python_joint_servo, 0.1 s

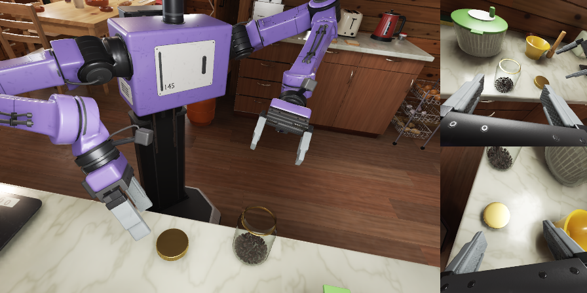R joints -28 86 -147 131 62 71 -51, 478 -295 115, 53 26 -81, 83 -36 43, 94. L joints 131 44 47 123 9 8 104, 519 7 183, 51 -77 -40, -81 -58 9, 94. Torso joints 730. Camera 780 -373 523, -61 50 -62, 58 81 9
right.servo_j([-0.489, 1.506, -2.573, 2.287, 1.078, 1.238, -0.896])
right.gripper.move(0.094)
left.servo_j([2.281, 0.765, 0.817, 2.144, 0.164, 0.138, 1.814])
left.gripper.move(0.094)
torso.move(0.730)

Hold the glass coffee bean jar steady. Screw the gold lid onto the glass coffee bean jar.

right.servo_j([-0.701, 1.936, -2.453, 2.083, 1.386, 1.224, -0.923])
left.servo_j([2.239, 0.578, 0.826, 2.096, 0.158, 0.334, 1.806])
